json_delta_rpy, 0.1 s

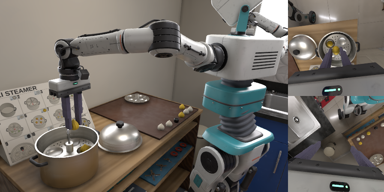R 299 -350 396, 0 0 -100, 34 94 0, 128. L 157 724 214, 1 -1 -100, -41 91 -1, 31. Base. Camera -519 868 558, 80 -51 -33, -52 -85 5

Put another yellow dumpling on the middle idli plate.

{"left": {"position": {"x": -4.9, "y": 9.0, "z": -5.0}, "grip": 0.23}}
